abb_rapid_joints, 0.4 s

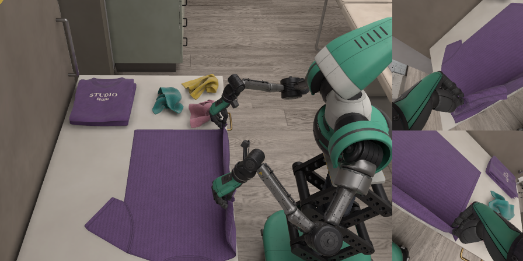R joints 26 41 -16 117 38 -97 28, 466 -248 860, -25 0 -97, 97 1 -25, 0, tips 13 39 124, 21 51 126, 1 51 125, -13 47 121, -28 49 109. L joints 36 43 -13 122 43 -104 32, 475 250 958, -13 0 -99, -99 -2 13, 0, tips 15 -37 125, 22 -50 126, 4 -49 126, -12 -47 122, -28 -49 109. Torso joints 234. Base. Camera 578 1216 2139, 0 -74 -67, -100 -1 1
T_ROB_R: MoveAbsJ [26.2,41.0,-15.8,116.9,38.2,-97.0,28.4], vmax, fine, tool0;
T_ROB_R: g_MoveTo 0.0;
T_ROB_R: Set_thumb [12.8,39.2,124.1];
T_ROB_R: Set_index [21.1,51.5,125.8];
T_ROB_R: Set_middle [1.3,51.3,125.0];
T_ROB_R: Set_ring [-12.5,46.8,121.4];
T_ROB_R: Set_little [-27.6,48.9,109.4];
T_ROB_L: MoveAbsJ [36.0,43.1,-13.1,122.3,42.6,-104.4,32.3], vmax, fine, tool0;
T_ROB_L: g_MoveTo 0.0;
T_ROB_L: Set_thumb [14.5,-37.5,125.1];
T_ROB_L: Set_index [22.2,-49.7,125.5];
T_ROB_L: Set_middle [4.1,-48.6,125.6];
T_ROB_L: Set_ring [-12.5,-46.5,122.0];
T_ROB_L: Set_little [-27.7,-48.7,109.5];
Set_torso [234.2];
Set_base [0.0,0.0,0.0];

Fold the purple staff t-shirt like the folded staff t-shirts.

T_ROB_R: MoveAbsJ [20.5,43.2,-12.4,122.8,39.5,-97.1,30.2], vmax, fine, tool0;
T_ROB_R: Set_thumb [20.8,79.6,100.0];
T_ROB_R: Set_index [18.9,27.8,113.5];
T_ROB_R: Set_middle [4.7,39.5,118.6];
T_ROB_R: Set_ring [-12.5,47.3,121.1];
T_ROB_R: Set_little [-27.9,49.6,109.3];
T_ROB_L: g_MoveTo 0.1;
T_ROB_L: Set_thumb [21.1,-80.8,100.3];
T_ROB_L: Set_index [17.4,-24.6,111.9];
T_ROB_L: Set_middle [4.9,-36.3,118.9];
T_ROB_L: Set_ring [-12.5,-46.4,122.0];
T_ROB_L: Set_little [-27.1,-49.5,109.4];
Set_base [25.5,0.0,0.0];
